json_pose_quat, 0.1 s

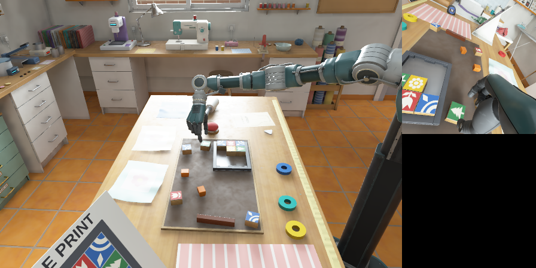R 240 -689 77, -4 18 -98, 96 28 2, 32, tips 15 15 124, 15 79 125, 6 43 74, -10 40 66, -21 39 60. Base. Camera 1010 -97 702, -66 -52 -54, -61 79 -2
{"arm": {"position": [0.240, -0.689, 0.077], "rotation": [0.070, -0.597, -0.797, -0.063], "gripper": 0.032, "thumb": [0.015, 0.015, 0.124], "index": [0.015, 0.079, 0.125], "middle": [0.006, 0.043, 0.074], "ring": [-0.010, 0.040, 0.066], "little": [-0.021, 0.039, 0.060]}, "base": [0.000, 0.000, 0.000]}

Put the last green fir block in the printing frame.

{"arm": {"position": [0.241, -0.695, 0.075], "rotation": [0.071, -0.555, -0.827, -0.049], "index": [0.014, 0.079, 0.125], "middle": [0.006, 0.043, 0.073], "little": [-0.021, 0.039, 0.059]}}
